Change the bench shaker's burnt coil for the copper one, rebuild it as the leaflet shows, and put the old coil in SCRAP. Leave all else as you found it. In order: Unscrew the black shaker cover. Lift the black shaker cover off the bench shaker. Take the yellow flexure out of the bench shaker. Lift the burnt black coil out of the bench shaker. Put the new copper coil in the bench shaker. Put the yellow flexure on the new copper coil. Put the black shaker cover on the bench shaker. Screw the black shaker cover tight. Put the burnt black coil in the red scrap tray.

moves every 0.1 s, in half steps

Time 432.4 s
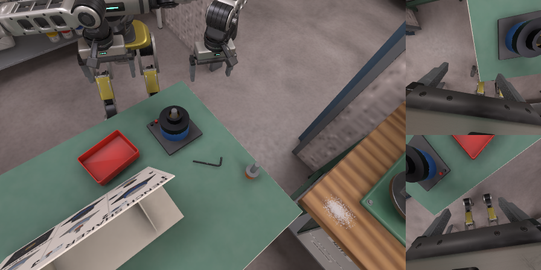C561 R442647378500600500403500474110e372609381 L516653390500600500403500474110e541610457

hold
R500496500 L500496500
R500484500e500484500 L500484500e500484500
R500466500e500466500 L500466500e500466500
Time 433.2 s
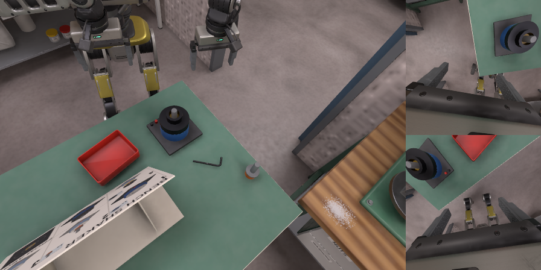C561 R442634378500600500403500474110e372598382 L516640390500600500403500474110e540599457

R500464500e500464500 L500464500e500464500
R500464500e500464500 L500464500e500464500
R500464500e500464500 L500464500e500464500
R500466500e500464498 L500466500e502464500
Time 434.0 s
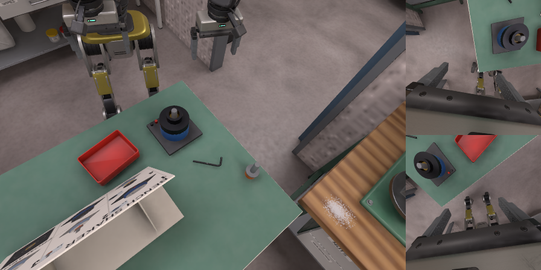C561 R442624378500600500403500474110e372585381 L516630390500600500404500474110e541587457

hold
hold
R488492483488502497460 L489500485500536500470
R478482464475502494460 L477502472500574500500
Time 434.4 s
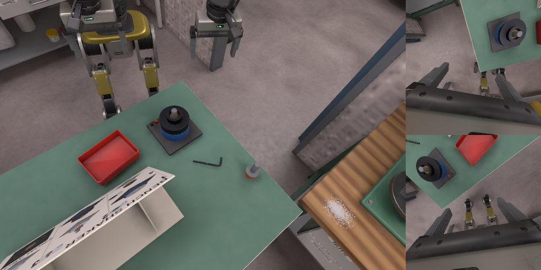C561 R441623375501600493403500475089e370585382 L515630388500600500400500493092e540587456

R469474451469502493460 L469504465500592500500e484498461
R469468449467504493482 L468504461500596500500e480496458
R469462449467504493500 L468504459500596500500e480500456
R469458449467504493500 L466506459500596500500e478504456
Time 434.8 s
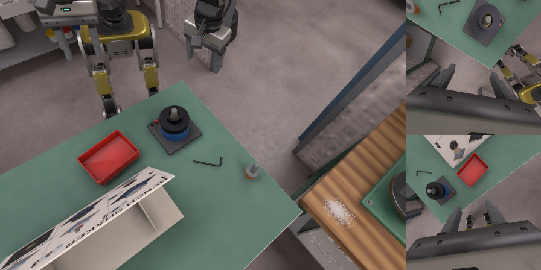C561 R434615364506595469403499477056e361581384 L508631380500600500420500561080e536586446

R467460449465502491500 L466506459498598500500e476504456
R467462449465502491500 L466508459498598500500e476506456
R472470454469504493500 L466508459500598500500e474508456
R478480462475502494500 L466512459500598500500e472512456
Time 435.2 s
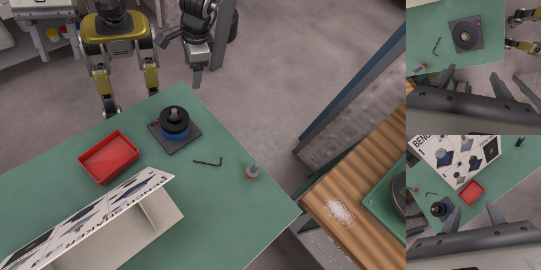C561 R427608354511584447402500479056e352579386 L500633370500600501483499599080e531588436

R486490479486500497500 L468516461500596500500e474514462
L468520463498596500500e474514462
R500498500 L471524465498598500500e477518466
L475528466500598500500e477520470
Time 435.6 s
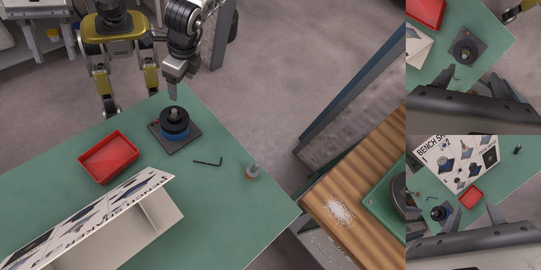C561 R426607352512582444402500479056e350580387 L493637362500600500554500584080e525591428

L477534470500596500500e479522472
L480540476498596500500e486526477
L484546481498598500500e492528483
L489548487500594500500e495528486
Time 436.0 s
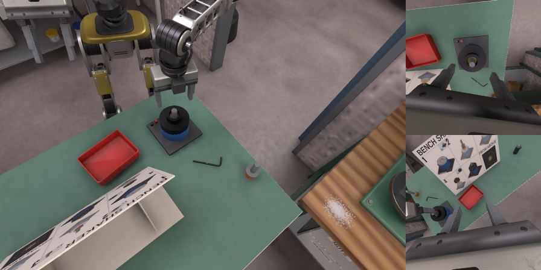C561 R426607352512582444402499479056e350580387 L489647357500600500597500526080e521597422

L493544493500580500500e499524492
L498534496498562500500
L500518500500534500500
L500506500500510500500
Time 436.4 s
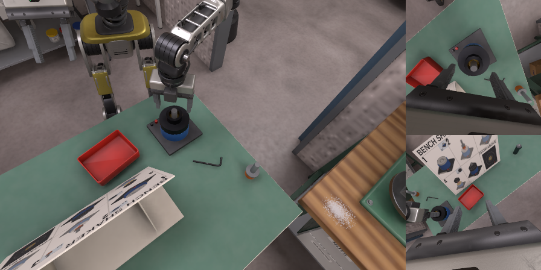C561 R426607352511582444402499479056e350580387 L489653357500600500599500488080e521601421

hold
hold
L502516500
L502534500500500500500
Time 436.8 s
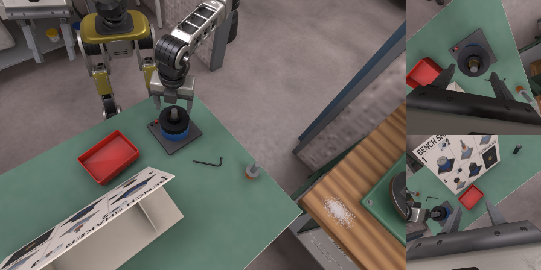C561 R426607352512582444402500479056e350580387 L489655357500600500599500489080e521602421

L502546502
L500546502500500500486
L500538502
L500526500
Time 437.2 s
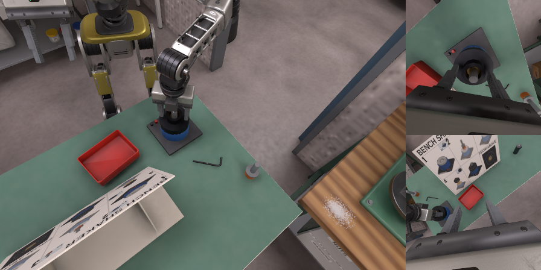C561 R426607352512582444402500479056e350580387 L489664357500600500599500488066e522607421

L500512500
L500504500
hold
L500500500500500500460
L500500500500502500460
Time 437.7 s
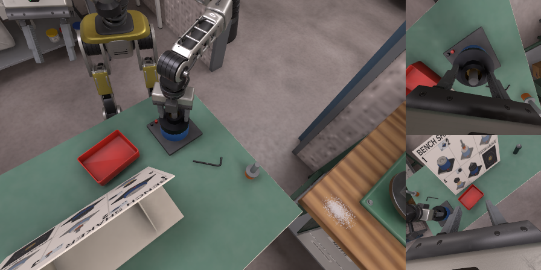C561 R426607352512582444402500479056e350580387 L489665357500600500599500488066e522607421

L500500500500500500460
L500500500500500500490
L500500500500500500490
L500500500500500500490
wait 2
L500500500500454500500e498490500
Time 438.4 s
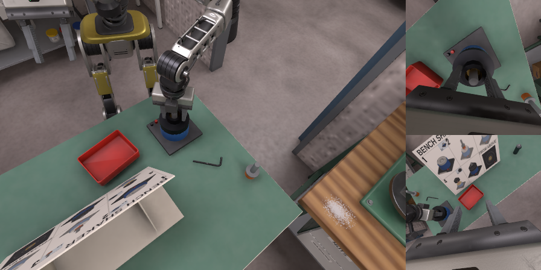C561 R426607352511582444402500479056e350580387 L489665357500600500600500492050e522607421

L500500500500408500500
R500500500 L500500500500388500500
L500500500500386500500e498490500
L500500500500388500500
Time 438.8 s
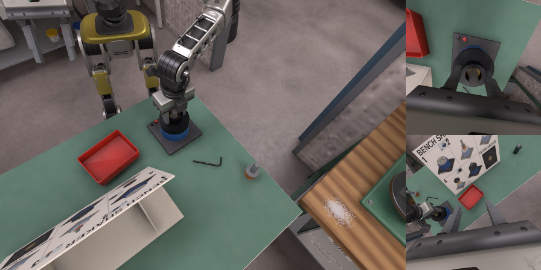C561 R426607352512582444402500479056e350580387 L489665357500600500573500568050e522605421

L500500500500390500500
L500500500500390500500
L500500500500390500500e498490500
L500500500500390500500
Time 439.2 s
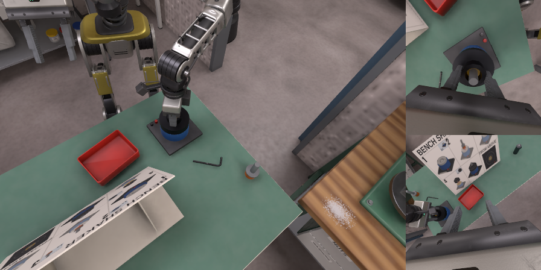C561 R426607352512582444402500479056e350580387 L489665357500600500499500600050e522604421

L500500500500390500500
L500500500500390500500e498490500
L500500500500390500500
L500500500500390500500
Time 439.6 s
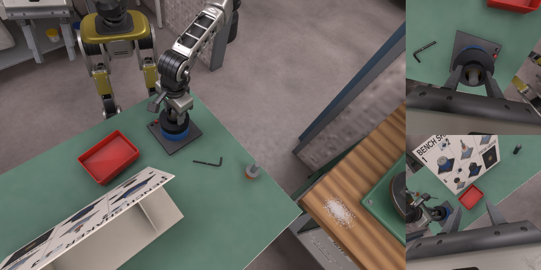C561 R426607352512582444402500479056e350580387 L489665357500600500425500566050e522602421

L500500500500390500500e496486500
L500500498500390500500
L500500498500390500500
L500500500500390500500
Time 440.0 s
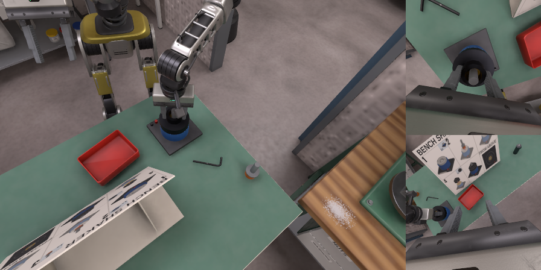C561 R426607352511582444402500479056e350580387 L489665357500600500401500489050e521600421

L502498500500388500500e496486500
L502498500500388500500
L500500498500390500500
L500498498500390500500e492484499
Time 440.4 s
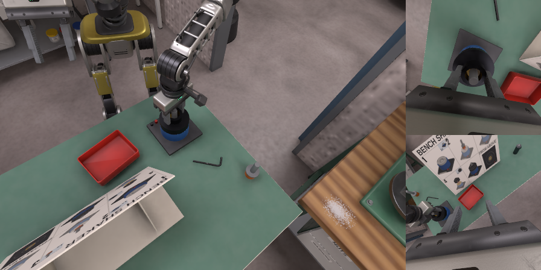C561 R426607352511582444402500479056e350580387 L489665357500600500442500418050e520598421

L500498500500390500500
L502500500500390500500
L502498500500390500500e492486499
L502498500500390500500
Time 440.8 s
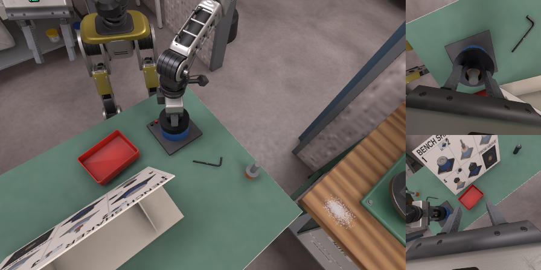C561 R426607352511582444402500479056e350580387 L489665357500600500522500402050e519595421

L500500500500398500500
L500500500500436500500
hold
L500500500500496500500
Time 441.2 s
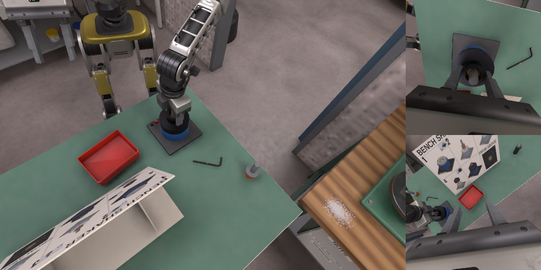C561 R426607352512582444402500479056e350580387 L489665357500600500557500418050e518594421

hold
hold
L500500500500500500513
hold
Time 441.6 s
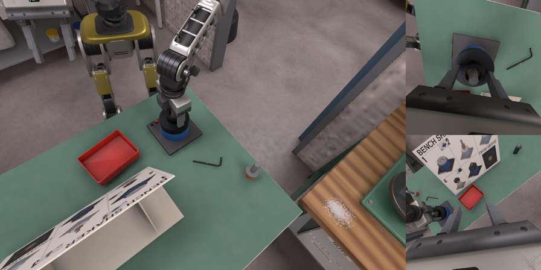C561 R426607352512582444402500479056e350580387 L489665357500600500558500418063e518594421

hold
hold
L500500500500508500500
L502500500500550500500e502502500
L502500500500594500500
